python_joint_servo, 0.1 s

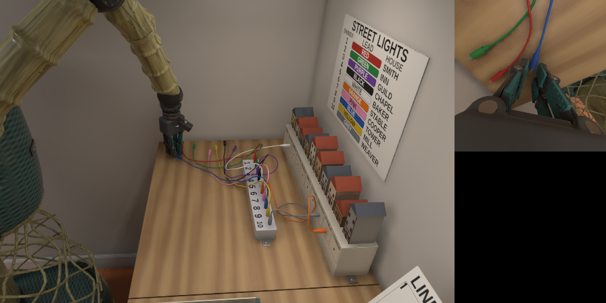R joints 133 -6 34 107 -35 -34 -59, 627 116 26, -1 3 -100, -88 -47 0, 18. Torso joints 558. Base. Camera 483 -939 718, 27 79 -55, 95 -32 1
arm.servo_j([2.320, -0.113, 0.600, 1.873, -0.608, -0.590, -1.027])
arm.gripper.move(0.018)
torso.move(0.558)
base.move(0.000, 0.000, 0.000)

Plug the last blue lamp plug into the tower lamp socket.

arm.servo_j([2.312, -0.119, 0.595, 1.872, -0.611, -0.581, -1.025])
